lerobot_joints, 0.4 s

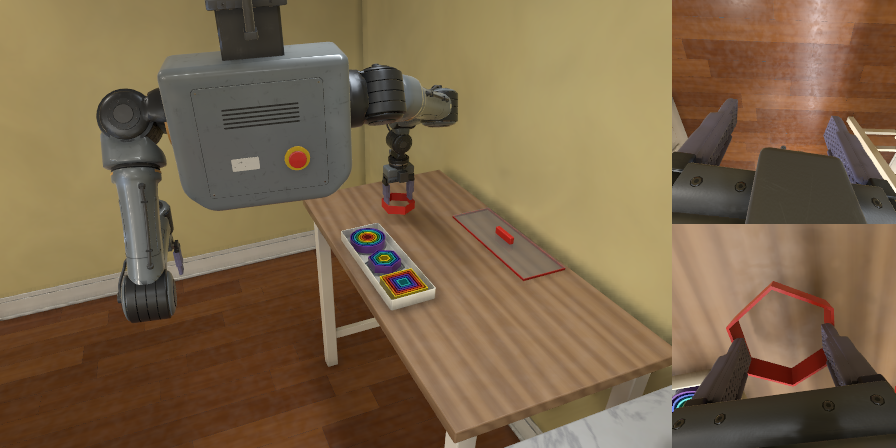R joints 62 46 -83 56 -68 -9 -90, 532 -441 939, 0 0 -100, 13 -99 0, 75. L joints -33 2 6 132 27 -101 -30, 231 316 971, 0 0 -100, 0 -100 0, 94. Torso joints 608. Base. Camera -957 14 1753, 85 -13 -51, -18 -98 -5
{"right_j1.pos": 62.0, "right_j2.pos": 45.9, "right_j3.pos": -82.6, "right_j4.pos": 55.9, "right_j5.pos": -68.2, "right_j6.pos": -8.7, "right_j7.pos": -90.5, "right_grip.pos": 80, "left_j1.pos": -33.1, "left_j2.pos": 1.9, "left_j3.pos": 5.8, "left_j4.pos": 132.4, "left_j5.pos": 26.8, "left_j6.pos": -100.6, "left_j7.pos": -30.2, "left_grip.pos": 100, "t1.pos": 607.6, "forward.pos": 0.0, "left.pos": 0.0, "turn_left.pos": 0.0}

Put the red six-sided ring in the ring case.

{"right_j1.pos": 58.5, "right_j2.pos": 57.9, "right_j3.pos": -79.2, "right_j4.pos": 83.1, "right_j5.pos": -71.8, "right_j6.pos": -14.0, "right_j7.pos": -76.6, "right_grip.pos": 83, "left_j1.pos": -33.1, "left_j2.pos": 2.0, "left_j3.pos": 5.7, "left_j4.pos": 132.3, "left_j5.pos": 26.8, "left_j6.pos": -100.6, "left_j7.pos": -30.1, "left_grip.pos": 100, "t1.pos": 607.5, "forward.pos": 0.0, "left.pos": 0.0, "turn_left.pos": 0.0}
